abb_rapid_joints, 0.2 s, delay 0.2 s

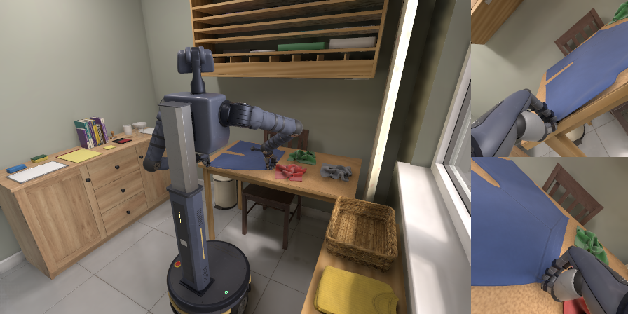R joints 70 32 -117 87 18 -43 95, 570 -139 57, 5 1 -100, 99 13 5, 0, tips 15 37 125, 21 50 125, 5 52 126, -12 47 122, -27 49 109. L joints -32 8 2 112 -14 -20 24, 395 275 54, 42 5 -90, -90 -11 -43, 0, tips 16 -41 125, 21 -53 126, 4 -56 126, -12 -47 122, -27 -49 109. Torso joints 765. Base. Camera -842 -794 788, 77 51 -39, 54 -84 -3
T_ROB_R: MoveAbsJ [70.0,31.6,-116.8,86.6,18.2,-43.0,95.3], vmax, fine, tool0;
T_ROB_R: g_MoveTo 0.0;
T_ROB_R: Set_thumb [15.4,37.4,124.7];
T_ROB_R: Set_index [20.7,50.2,125.3];
T_ROB_R: Set_middle [4.6,51.9,125.8];
T_ROB_R: Set_ring [-12.5,47.0,122.0];
T_ROB_R: Set_little [-27.4,48.6,109.5];
T_ROB_L: MoveAbsJ [-31.8,7.9,2.0,112.2,-13.7,-19.9,24.3], vmax, fine, tool0;
T_ROB_L: g_MoveTo 0.0;
T_ROB_L: Set_thumb [15.6,-41.2,124.7];
T_ROB_L: Set_index [21.4,-52.9,126.3];
T_ROB_L: Set_middle [4.1,-55.6,126.4];
T_ROB_L: Set_ring [-12.5,-47.3,122.0];
T_ROB_L: Set_little [-27.2,-48.9,109.4];
Set_torso [764.6];
Set_base [0.0,0.0,0.0];

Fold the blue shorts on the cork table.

T_ROB_R: MoveAbsJ [71.4,32.2,-116.6,88.1,19.9,-43.8,94.0], vmax, fine, tool0;
T_ROB_R: Set_thumb [19.1,69.8,108.8];
T_ROB_R: Set_index [19.4,33.5,117.3];
T_ROB_R: Set_middle [4.9,41.9,120.8];
T_ROB_R: Set_ring [-12.5,46.9,122.0];
T_ROB_R: Set_little [-27.1,49.4,109.4];
T_ROB_L: MoveAbsJ [-32.0,9.2,1.8,115.7,-12.5,-23.5,24.2], vmax, fine, tool0;
T_ROB_L: Set_thumb [18.8,-73.2,108.2];
T_ROB_L: Set_index [19.0,-32.9,117.3];
T_ROB_L: Set_middle [5.1,-44.1,120.6];
T_ROB_L: Set_little [-27.2,-48.8,109.4];
Set_base [0.1,0.0,0.0];
